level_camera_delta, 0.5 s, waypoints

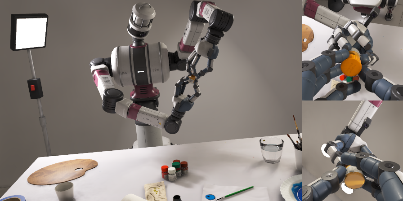R 152 213 1220, 40 -88 -26, -76 -48 44, 18, tips 0 -17 144, 23 -6 140, 0 19 146, -23 15 147. L 166 181 1195, -44 86 26, 90 41 15, 18, tips 0 16 144, 23 -14 147, 0 -20 146, -23 6 140. Camera 550, -2 22 97, 99 10 0

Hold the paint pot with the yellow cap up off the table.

R500500501500500500483t500526486i500498499m500481492r500479491 L503500502521458487485t500473486i500521491m500519493r500502499
